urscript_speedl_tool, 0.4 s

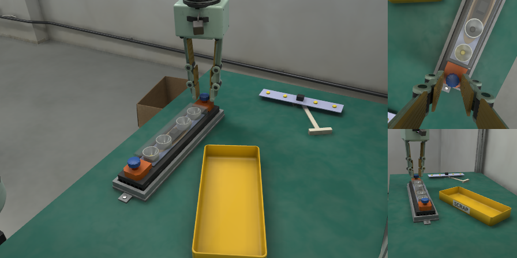R 8 486 878, 0 100 0, -96 0 28, 36. Camera 578, -2 57 82, 100 4 0

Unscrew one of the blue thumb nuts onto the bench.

speedl(in_tool([0.000, 0.000, 0.000, 0.00, 0.00, 0.01]), a=5)
rq_move(225)
